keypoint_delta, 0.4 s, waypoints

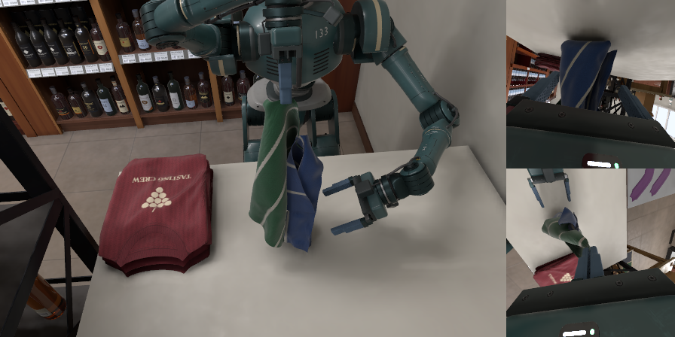R 35 422 566, 1 91 -42, 5 -42 -91, 2. L 151 768 555, -88 47 -4, 4 -1 -100, 110. Base. Camera 1678, -4 73 68, 100 6 0

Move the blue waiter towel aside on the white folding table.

R500500500500498496500502504 L447510507500500501500498501 B500500500
